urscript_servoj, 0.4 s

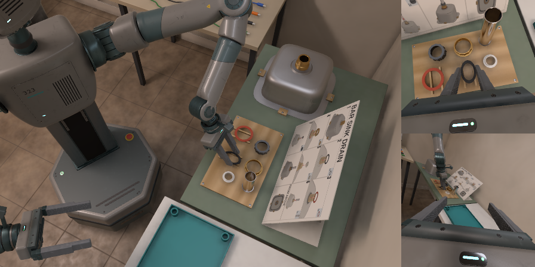R joints 34 41 -19 125 -88 52 -45, 564 -86 243, 33 93 -14, 88 -25 41, 128. L joints -52 119 25 131 -130 59 107, 533 435 21, 42 21 -88, 46 -89 1, 45. Torso joints 604. Base. Camera 967 53 1194, -43 25 -87, 54 84 -2
servoj([0.5925, 0.7077, -0.3363, 2.1847, -1.5307, 0.9075, -0.7792]) # right
rq_move(0) # right
servoj([-0.9095, 2.0777, 0.4388, 2.2811, -2.2621, 1.0377, 1.8710]) # left
rq_move(165) # left
set_torso([0.604])
set_base([0.000, 0.000, 0.0000])

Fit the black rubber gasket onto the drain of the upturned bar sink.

servoj([-0.8391, 2.0605, 0.4258, 2.2924, -2.2052, 1.0516, 1.8210]) # left
rq_move(166) # left
set_base([0.000, 0.000, -0.0001])
